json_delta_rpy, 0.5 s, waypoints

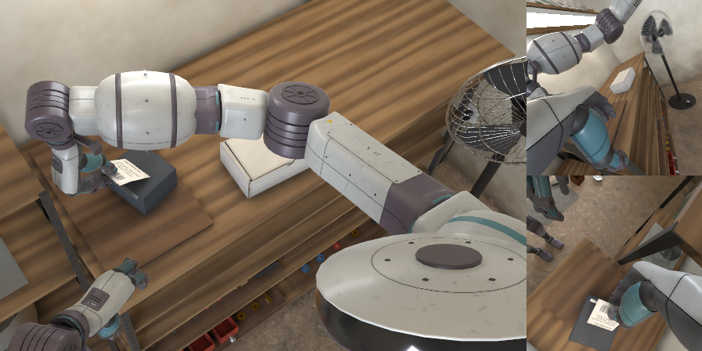R 748 14 1022, 1 -67 -74, 0 74 -67, 0, tips 21 48 152, 29 64 154, 5 65 154. L 491 154 1002, 12 -23 -97, -41 88 -26, 76, tips 21 -10 153, 30 -106 155, 6 -106 155. Base. Camera 26 310 2158, 37 -40 -84, -68 -74 5

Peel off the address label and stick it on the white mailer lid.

{"right": {"position": {"x": -27.4, "y": -89.8, "z": 42.5}, "rotation": {"roll": -1.7, "pitch": 0.2, "yaw": -3.5}, "thumb": {"thumb_x": 1.0, "thumb_y": 7.1, "thumb_z": -2.6}, "index": {"index_x": 0.5, "index_y": -3.4, "index_z": -2.3}, "middle": {"middle_x": 0.4, "middle_y": -1.7, "middle_z": -1.3}}, "left": {"position": {"x": -0.5, "y": -0.4, "z": 0.5}, "grip": 0.63, "thumb": {"thumb_x": 0.1, "thumb_y": -0.1, "thumb_z": 0.0}, "index": {"index_x": -0.1, "index_y": 0.5, "index_z": 0.0}, "middle": {"middle_x": 0.0, "middle_y": 0.5, "middle_z": 0.4}}, "base": {"forward": 0.0, "left": -0.1, "turn_left": 0.0}}
